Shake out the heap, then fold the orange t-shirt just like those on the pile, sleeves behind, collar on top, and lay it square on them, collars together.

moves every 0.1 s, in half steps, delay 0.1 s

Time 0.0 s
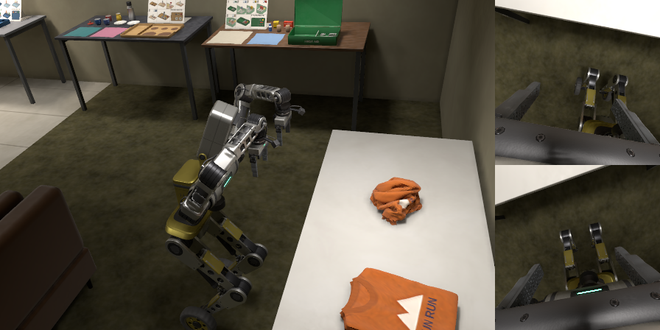C535 R491763620500600500463500407110e449727564 L520768682500600500463500407110e477732737

hold
R500496500 L500496500
R500488500e500488500 L500488500e500488500
R500474500e500472500 L500474500e500472500
R500462500e500460500 L500462500e500460500
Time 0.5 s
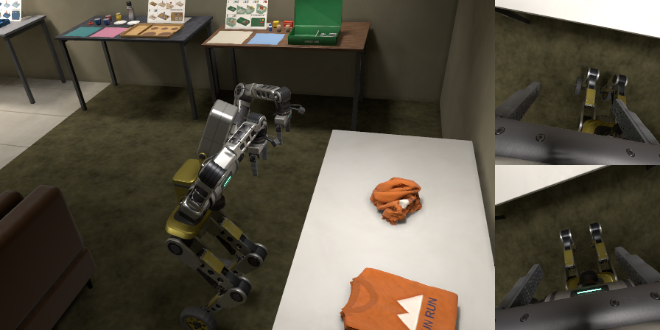C535 R491760620500600500463500407110e449724564 L520765683500600500463500407110e477730737

R500454500e500458500 L500454500e499456498
R500448500e499456503 L500448500e499456498
R500452500e501458502 L500452500e499458498
R500458500e500460500 L500458500e500460500
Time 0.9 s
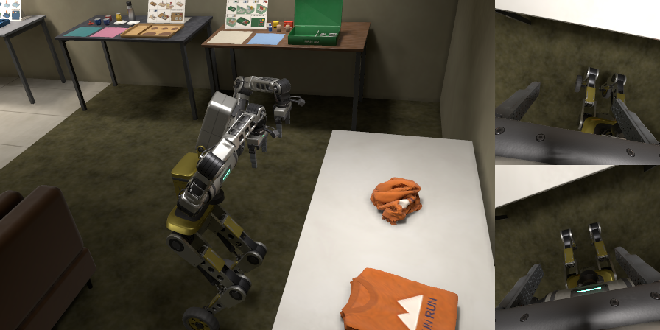C535 R491749620500600500463500407110e449715564 L520754683500600500463500407110e477720737

R500462500e500460500 L500460500e500460500
R500460500e500458500 L500458500e500460500
R500458500e500458500 L500458500e500458500
R500458500e500458500 L500460500e500458500
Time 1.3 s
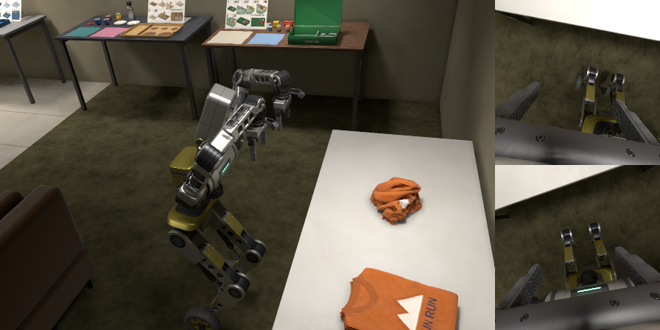C535 R491740620500600500463500407110e449706564 L520745683500600500463500407110e477711737

R500460500e500458500 L500460500e500458500
R500460500e500458500 L500458500e500458500
R500458500e500458500 L500458500e500458500
R500458500e500458500 L500460500e500458500
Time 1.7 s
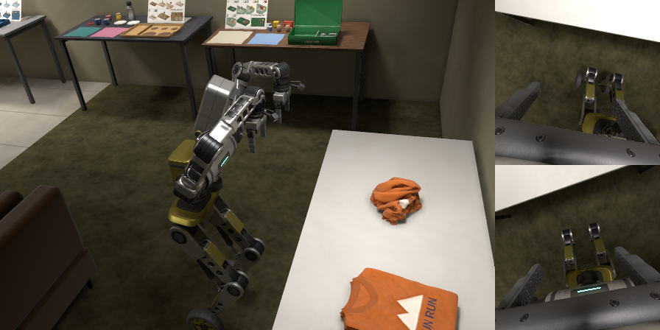C535 R491731620500600500463500407110e449697564 L520736683500600500463500407110e477702737

R500460500e500458500 L500462500e500460500
R500464500e501460497 L500464500e501460502
R500474500e502462495 L500472500e502462504
R500486500e500476496 L500484500e502478504
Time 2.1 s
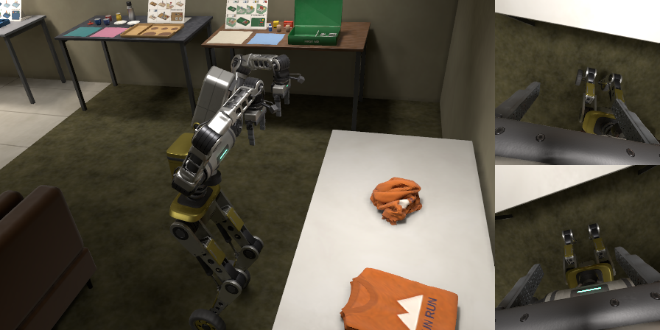C535 R491724620500600500463500407110e449688564 L520729683500600500463500407110e477693737

hold
hold
hold
hold
hold
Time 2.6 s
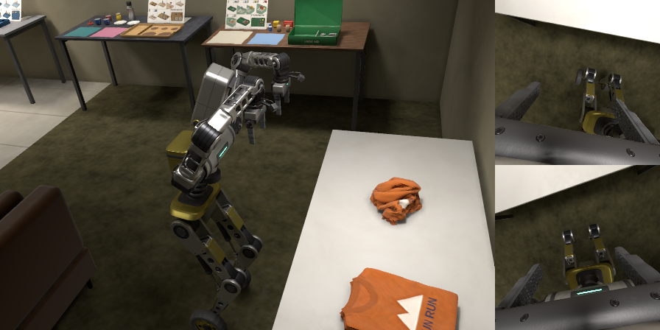C535 R491723620500600500463500407110e449687564 L520728683500600500463500407110e477693737

R522516466498500496500
R544532432498500495500
R552540415497500493500
R550540416497500493500e498526452
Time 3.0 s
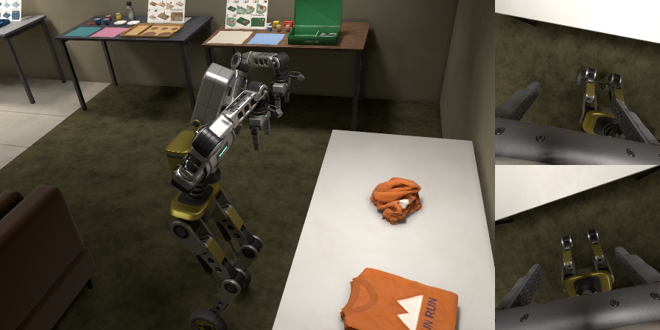C535 R498729608503600499463500407110e450691556 L520728682500600500463500407110e477693737

R549538419496500491500e495526456
R551538420496500491500e499528459
R551540418497500493500e501530462
R551540418497500493500e500530465
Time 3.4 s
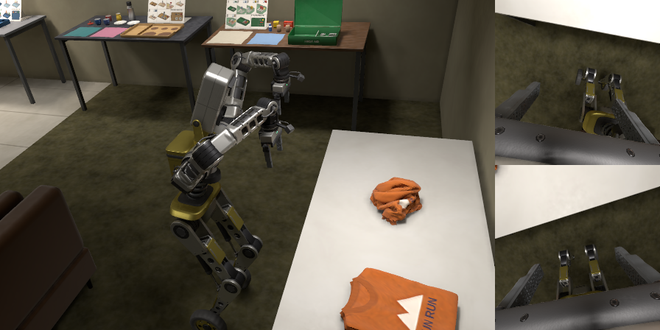C535 R509738590509600496463500407110e450697547 L520728683500600500463500407110e477692737

R551538420496500491500e500530467
R551538420496500491500e501530469
R549540419497500493500e503530472
R549538419497500493500e504530474
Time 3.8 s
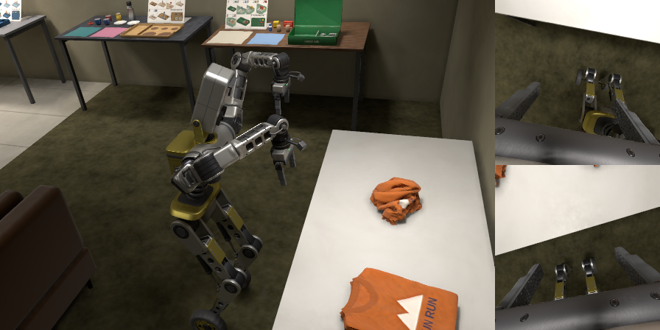C535 R520746572515599494463500407110e450704540 L520728683500600500463500407110e477692737

R551538418496500491500e505530478
R551540418496500491500e507530481
R551538420497500493500
R548536426497500493500
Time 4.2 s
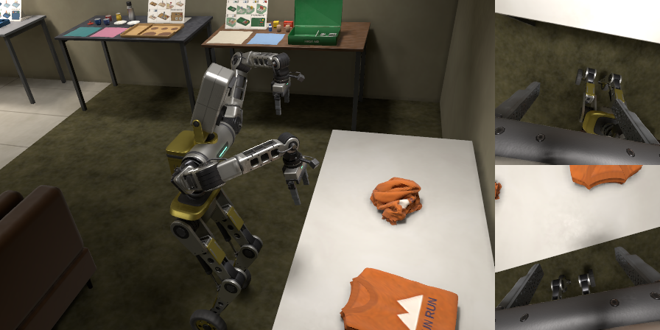C535 R531755555520598492463500407110e452711536 L520728683500600500463500407110e477693737

R530522454
hold
R500498500
R499498503499500498500
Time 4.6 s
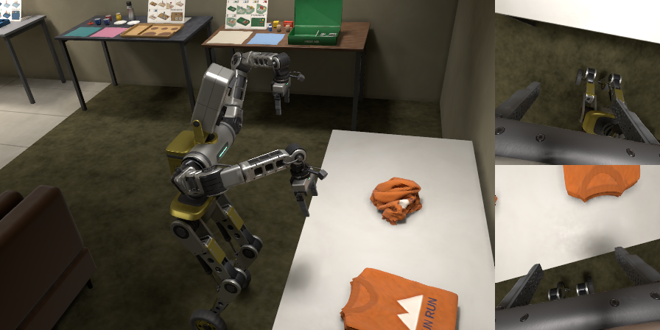C535 R535758549522597491463500407110e453714535 L520728683500600500463500407110e477692737

hold
hold
hold
L499500498498498501500
L498500495494496501500
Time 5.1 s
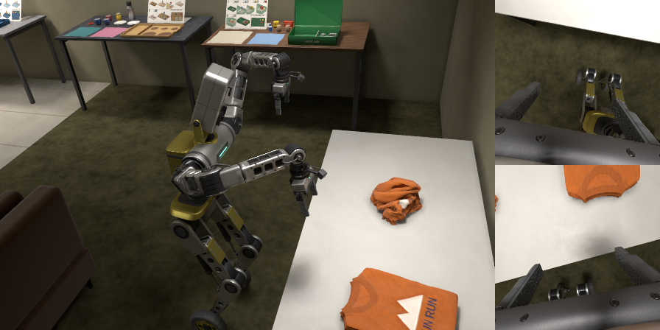C535 R535758549523597491463500407110e453714535 L520728682500600500464500407110e477693737

L496500491488490503500
L492500488480486505500e492510517
L490498483473480508500e488514523
L487494477466474511500e488520527
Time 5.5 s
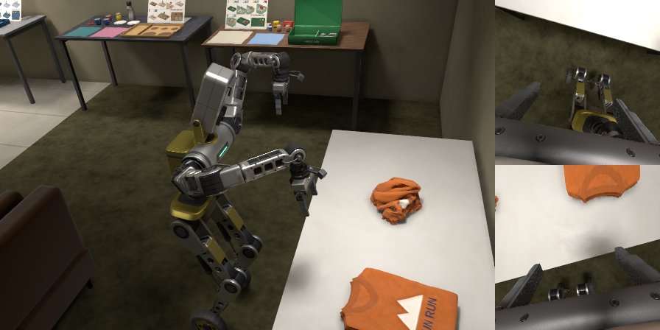C535 R535757549523597491463500407110e453713535 L518728680497599485474485405110e476695741

L488488473458470514500e490526531
L485480467454466519500e489532534
L484472464449464528500e490536535
L485460461443462535500e491542539
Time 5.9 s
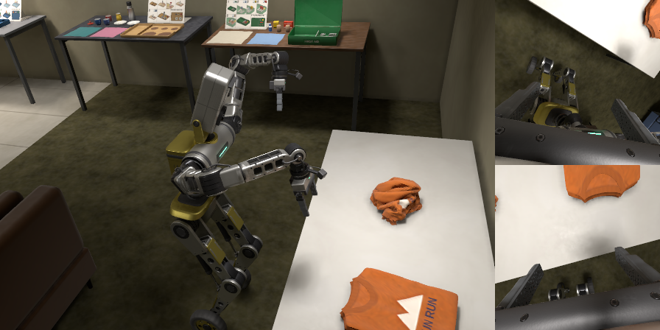C535 R535758549523597491463500407110e453714535 L515724673491587452502452412110e473701748

L486444460438458543500e492550541
L487430466434460554500e494556540
L490416474430462564500e498562538
L497402484429468576500e504566538
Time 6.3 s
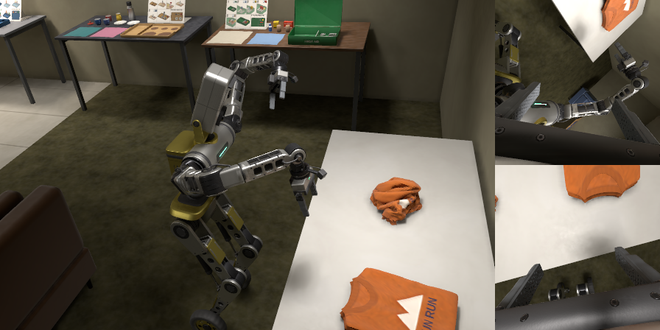C535 R535758549523597491463500407110e453714535 L512709665485548414549428451110e472713756

R500500500 L503392497429476589500e512570532
L512388512429486600500
L523390527431498610500
L537396538435512619500
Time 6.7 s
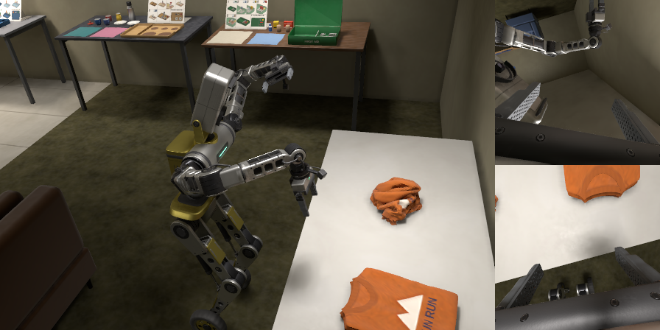C535 R535758549523597491463500407110e453714535 L515685667484485402594469489110e475728762

L552410542438526625500e542572505
L566430538443540631500e552576498
L575454525448556633500e559568489
L581478505455568634500e563558480
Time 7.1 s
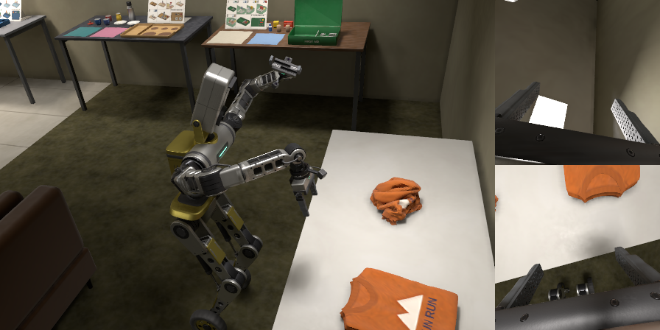C535 R535758549523597491463500407110e453714535 L528670675500436423576550459110e486743762

Re500498500 L593502478463576637500e568548471
L608530449472574638500e573536463
Re501498502 L630562424484562639500e572522456
L643592418499540623500e564510458
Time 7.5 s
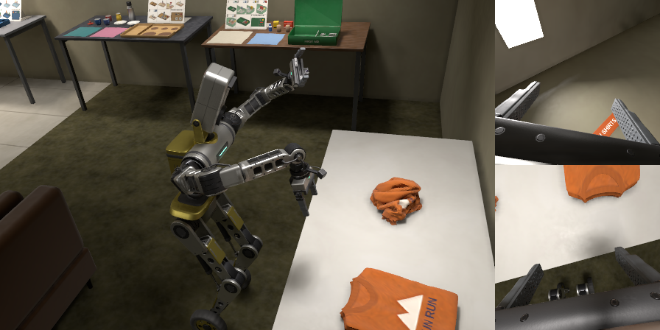C535 R535758549523597491463500407110e453713535 L551676665531436429476567430110e501751754

L642612427511518607500e554498460
L632630432519508599500e548490461
Re501500502 L609642435523504595500e543482459
Re501500502 L585646440528500591500e538476459
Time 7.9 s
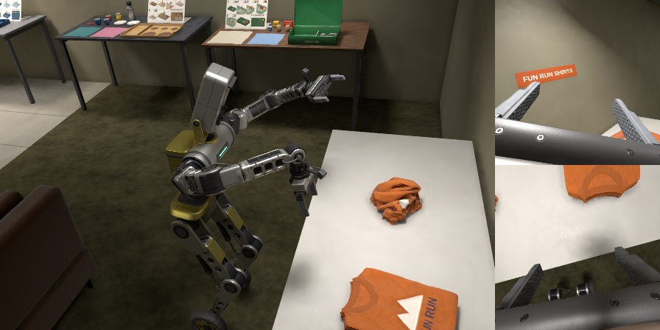C535 R535758549523597491463500407110e453713535 L578703649556480420428536441110e512749745

L561644450532496584500e536470458
L540638462534492579500e533466457
L521628478536488574500e528462459
L507616492537484567500e522460461
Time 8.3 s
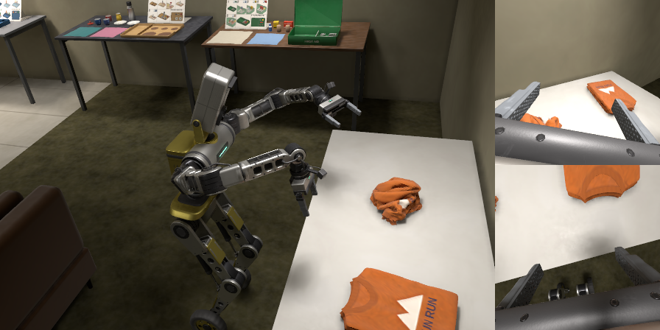C535 R535758549523597491463500407110e453713535 L587732640555534424419502442110e519742736

L499600507536480560500e517456464
L493586519536478554500e513458466
L486568528537478547500e509458467
L483552536534476542500e507462471
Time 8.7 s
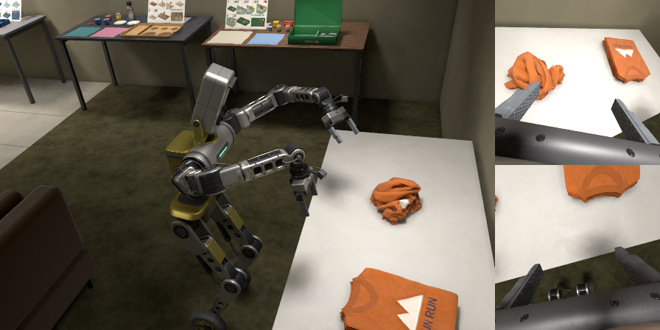C535 R535758549523597491463500407110e453713535 L586751643543573447432488428110e522733728

L483538541532474536500e503460472
L485528544531476530500e501460473
L484518542529478524500e499468478
L485510540524478520500e498472481
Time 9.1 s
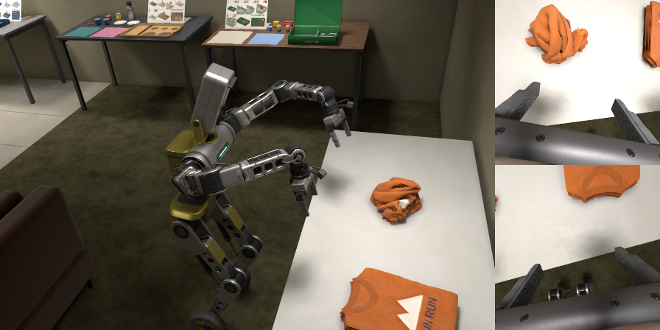C535 R535758549523597491463500407110e453713535 L582758652531591472449491415110e522725723

L486504537521480517500e497476484
L487500530517484512500e497480488
L491498524513488509500e498484490
L493498519510492507500e499488492
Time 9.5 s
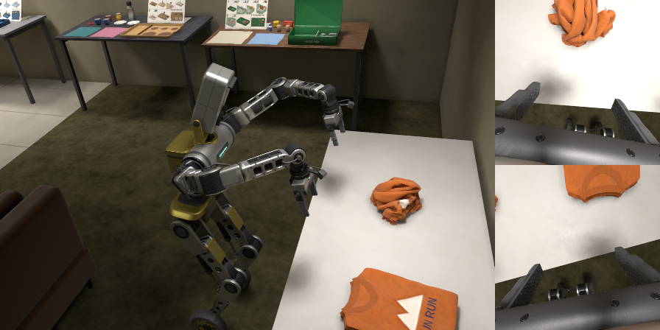C535 R535758549523597491463500407110e453713535 L580758659525596488461498408110e521721720

L496498511506494504500
hold
hold
hold
B502500500
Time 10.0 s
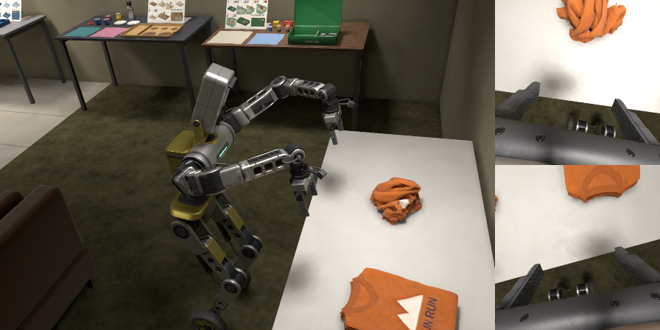C535 R535758549523597491463500407110e453713535 L579758660523597491463500407110e521720720

B511500502
B525500505
B539500507
B550500509
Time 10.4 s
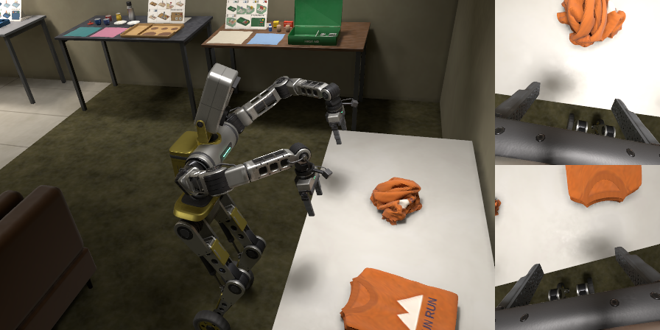C535 R544757547523597491465500407110e463713532 L587758659524597491464500407110e529720717

B557501510
B559501510
B558501510
B553500510
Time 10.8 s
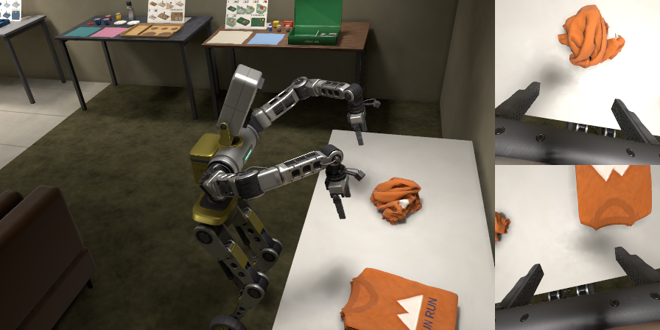C535 R571758541523597492467500405110e490713524 L611758655524597492467500406110e550720712

B544500508
B532500506
B518500503
hold
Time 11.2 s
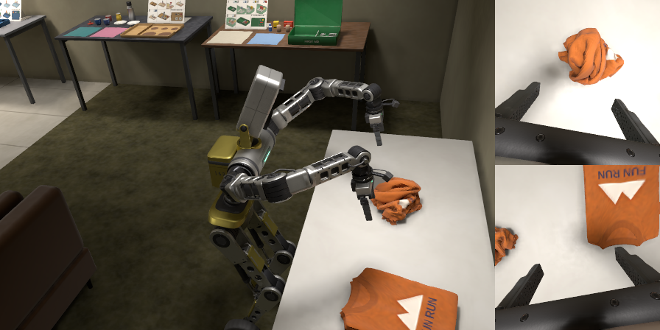C535 R588758538523597492469500405110e506713520 L625758653523597492469500405110e563720708

hold
hold
hold
hold
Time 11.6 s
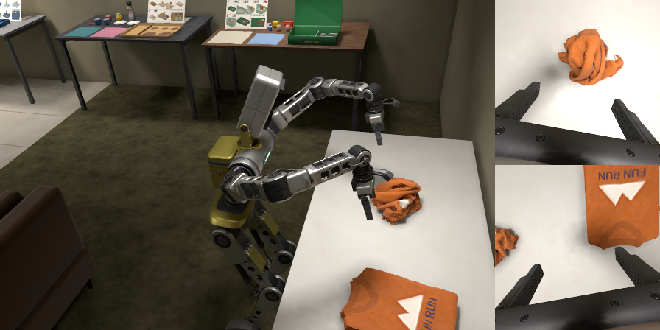C535 R587758539524597492469500405110e506713520 L624758653524597492469500405110e563720708

hold
hold
L500534476500512500465
L499568450499524498500
L499584439499530498500
